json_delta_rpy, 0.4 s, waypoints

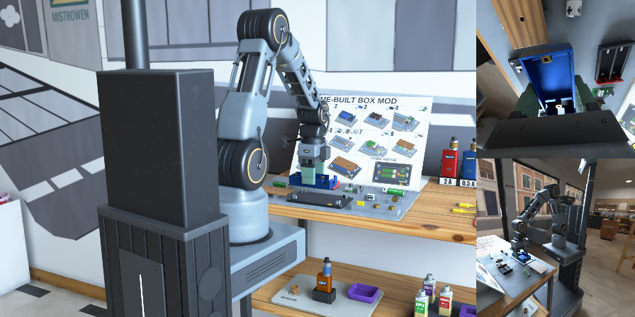R 444 42 911, 0 1 -100, 98 17 0, 57. Base. Camera -756 -711 1281, 74 64 -21, 65 -76 -3

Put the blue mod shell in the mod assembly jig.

{"arm": {"position": {"x": -23.5, "y": -40.3, "z": -6.6}, "rotation": {"roll": -0.3, "pitch": 0.2, "yaw": 0.0}, "grip": 0.53}}
